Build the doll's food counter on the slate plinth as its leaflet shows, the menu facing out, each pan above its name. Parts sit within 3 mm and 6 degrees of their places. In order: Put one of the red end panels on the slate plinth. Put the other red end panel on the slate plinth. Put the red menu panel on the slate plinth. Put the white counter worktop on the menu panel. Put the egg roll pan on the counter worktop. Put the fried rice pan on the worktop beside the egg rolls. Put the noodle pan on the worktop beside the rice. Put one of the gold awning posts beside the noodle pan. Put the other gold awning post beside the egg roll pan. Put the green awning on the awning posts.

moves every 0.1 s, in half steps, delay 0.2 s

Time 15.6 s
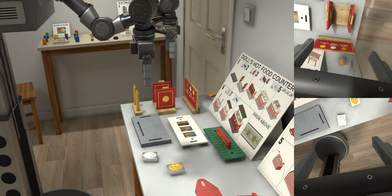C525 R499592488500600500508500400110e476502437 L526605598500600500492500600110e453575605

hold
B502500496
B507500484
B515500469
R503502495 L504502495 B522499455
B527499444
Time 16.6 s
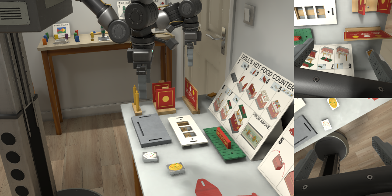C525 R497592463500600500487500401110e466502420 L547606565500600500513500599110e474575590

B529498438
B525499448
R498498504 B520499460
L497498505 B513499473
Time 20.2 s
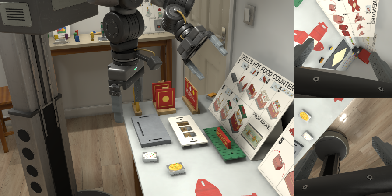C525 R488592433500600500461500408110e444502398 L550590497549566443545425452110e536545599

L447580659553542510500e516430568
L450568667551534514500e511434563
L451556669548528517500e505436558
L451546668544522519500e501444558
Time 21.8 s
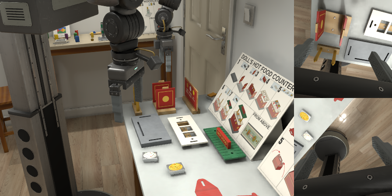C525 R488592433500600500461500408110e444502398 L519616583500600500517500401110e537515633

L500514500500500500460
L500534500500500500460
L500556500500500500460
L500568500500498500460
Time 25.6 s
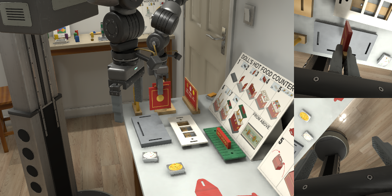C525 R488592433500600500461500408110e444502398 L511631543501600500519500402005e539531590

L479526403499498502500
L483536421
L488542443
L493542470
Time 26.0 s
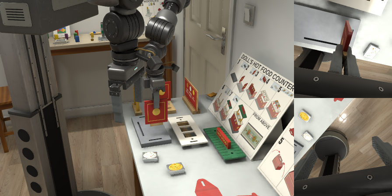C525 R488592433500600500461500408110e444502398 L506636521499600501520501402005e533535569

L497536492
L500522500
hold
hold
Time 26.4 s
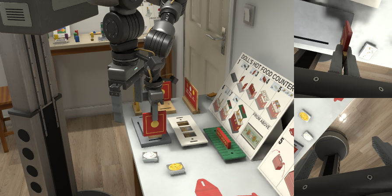C525 R488592433500600500461500408110e444502398 L505644516499600500520500402005e528542562

hold
hold
L501502503501498498500
L501504503
L499508502501500498500
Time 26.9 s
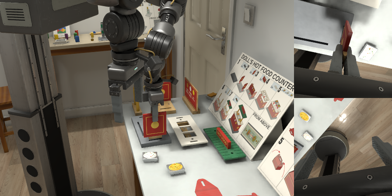C525 R488592433500600500461500408110e444502398 L505644516500600500520500402005e527543562

L499510502
L499510502
L500510500
L500512500
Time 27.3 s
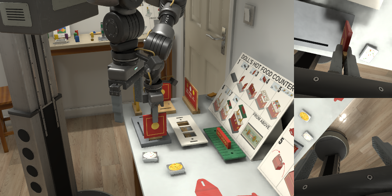C525 R488592433500600500461500408110e444502398 L505646516501600501520501402005e527544562

L500512500
L499510502
hold
hold
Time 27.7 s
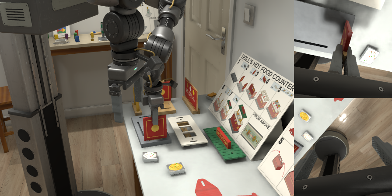C525 R488592433500600500461500408110e444502398 L505649516501600501520500402005e526546562

L500500500
hold
hold
hold
L500500500500500500517
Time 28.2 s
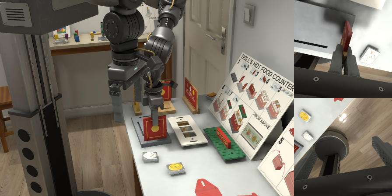C525 R488592433500600500461500408110e444502398 L505649516501600501520500402005e526546562

hold
hold
hold
L500498500
L499484502
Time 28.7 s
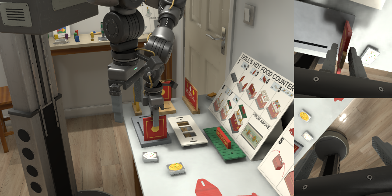C525 R488592433500600500461500408110e444502398 L505649516501600501520501402022e526546562

L499468502
L500452500
L501444503500500500518
L503442512
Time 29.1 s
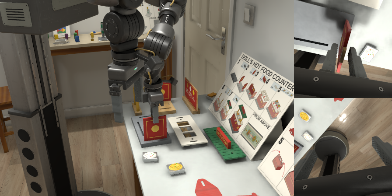C525 R488592433500600500461500408110e444502398 L505643516501600501520500402022e528542562

L503450530
L507456559
L511462588
L513470605e535472588
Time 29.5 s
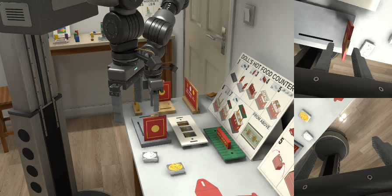C525 R488592433500600500461500408110e444502398 L506631523501600500520500402040e533534569

L515480610500502500500e529474595
L514486612
L515490610
L513494609
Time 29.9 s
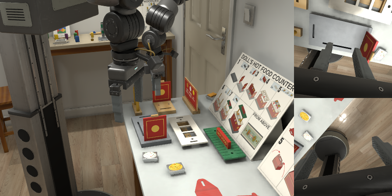C525 R488592433500600500461500408110e444502398 L508626543501600500519500402040e539530584

L513498611
L514502613502502501500
L514506613e481492626
L514512612e473488629
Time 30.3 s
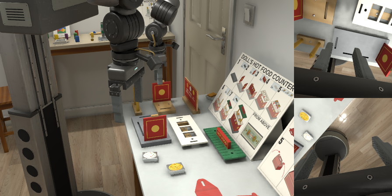C525 R488592433500600500461500408110e444502398 L511625567501600500519500402040e540528609

L513516609
L514524603500500500500
L511532592
L508536566500502500500
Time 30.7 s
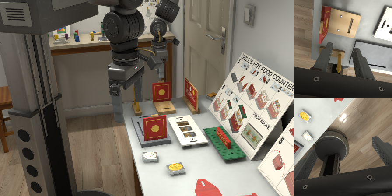C525 R488592433500600500461500408110e444502398 L515629593501600500518500402040e531527642

L505534536
L503520512
hold
L501500498
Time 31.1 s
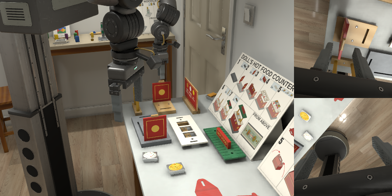C525 R488592434500600500461500408110e444502398 L516636603500600500517500402040e525529652

hold
L500504500
L500518500497500501500
L499536497
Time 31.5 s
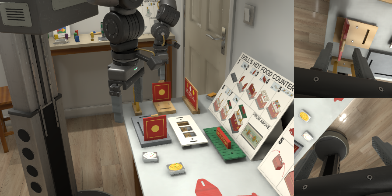C525 R488592433500600500461500408110e444502398 L516636603501600500518500402040e525529652

L498544499
L498542499e503522484
L500540500
L500534500
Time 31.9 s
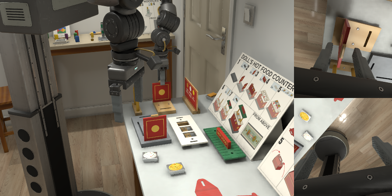C525 R488592433500600500461500408110e444502398 L516644603500600499518499402040e525533651

L500520500
hold
hold
L500498500500500500460
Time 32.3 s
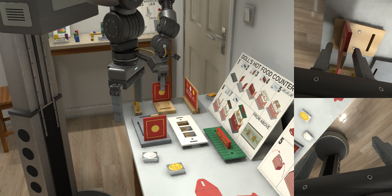C525 R488592433500600500461500408110e444502398 L516649602500600499517499402040e525537648

hold
hold
hold
hold
hold
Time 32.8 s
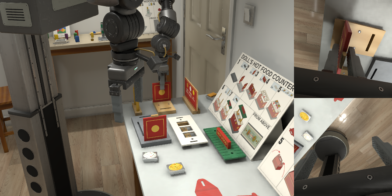C525 R488592433500600500461500408110e444502398 L516649602500600499517499402010e525537648

hold
hold
L498484499
L498468499
L500458500
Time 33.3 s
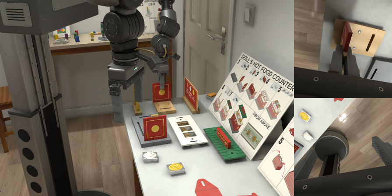C525 R488592433500600500461500408110e444502398 L516648602500600499517499402005e525536649

L500454496
L495454478500498500500
L491460455
L483468429502498501500
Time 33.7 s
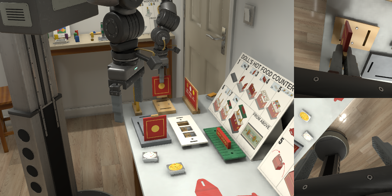C525 R488592434500600500461500408110e444502398 L515639601500600499518499402005e526531650

L474478412e547506400
L462488404e544516383
L453498406e532528380
L442510414500498500500e519536378
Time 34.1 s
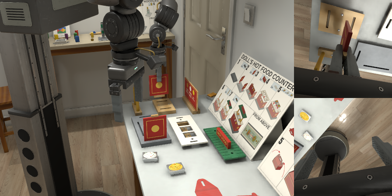C525 R488591434500600500461500408110e444502398 L511634586500600500519500402005e532531637

L439520424e506542383
L446532442e496546409
L458538459
L477538480
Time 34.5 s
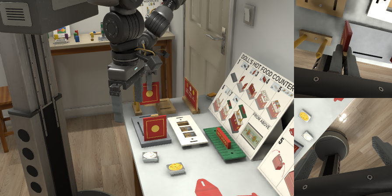C525 R488592433500600500461500408110e444502398 L498638567500600500520500402005e537541607

L492534494500498500500
L497520501
L499506502
hold
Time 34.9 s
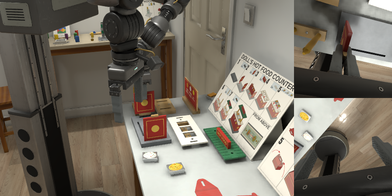C525 R488592433500600500461500408110e444502398 L495645564500600500521500402005e534548603

hold
hold
L500502500
L500504500
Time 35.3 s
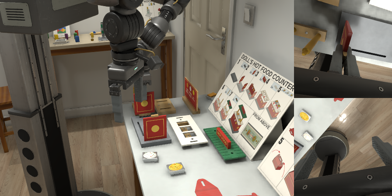C525 R488592433500600500461500408110e444502398 L495645564500600500521500402005e534548603

L500506500497502501500
L500508500
L500510500500500500500
L500512500
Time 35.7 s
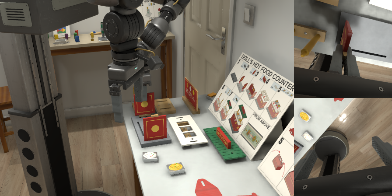C525 R488592433500600500461500408110e444502398 L495646564500600499520499402005e534548605

L498512499
L500510500
L500508500
L500506500
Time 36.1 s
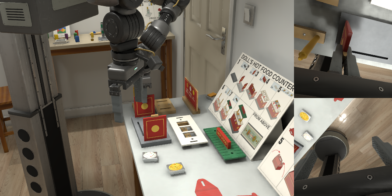C525 R488592433500600500461500408110e444502398 L495648564500600499520500402005e533550604

hold
hold
L500500500
hold
hold
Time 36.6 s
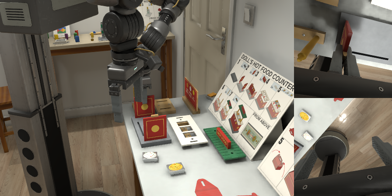C525 R488592433500600500461500408110e444502398 L495649564500600499520499402005e533550605

hold
hold
L500500500500500500517
hold
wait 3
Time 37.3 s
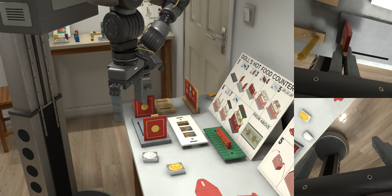C525 R488592433500600500461500408110e444502398 L495649564500600500520500402005e533550604

hold
hold
hold
L500492500
L500478500
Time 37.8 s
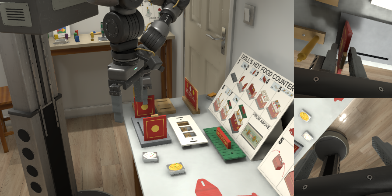C525 R488592433500600500461500408110e444502398 L495649564500600499520499402022e533550605

L500464500
L498454499
L500450500500494500518
L502456501500486500500
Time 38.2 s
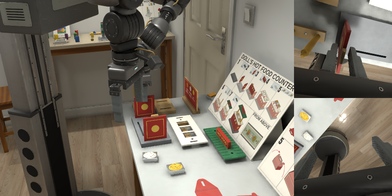C525 R488592433500600500461500408110e444502398 L495644564500600499520499402022e534548604

L509464504500476500500
L515468510500470500500
L522472515500466500500
L531476519500466500500
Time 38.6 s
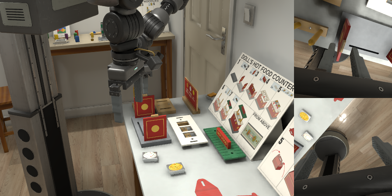C525 R488592433500600500461500408110e444502398 L496634564500600499533499406040e537540605

L538480523502466501500
L545484526502464501500e504466546
L550486529500464500500
L554488531500466500500
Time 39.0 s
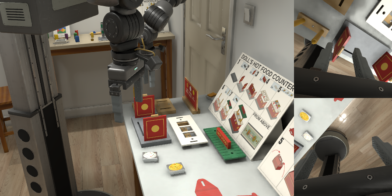C525 R488592433500600500461500408110e444502398 L502629568500600499553499415040e538535611

L557492534500466500500
L558494535500464500500
L561496534500464500500
L561498534500464500500
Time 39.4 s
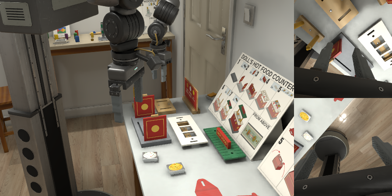C525 R488592433500600500461500408110e444502398 L514627575500600500574500432040e538529624

L560502536500464500500
L558506535500466500500
L557508534500466500500
L553510533501464498500
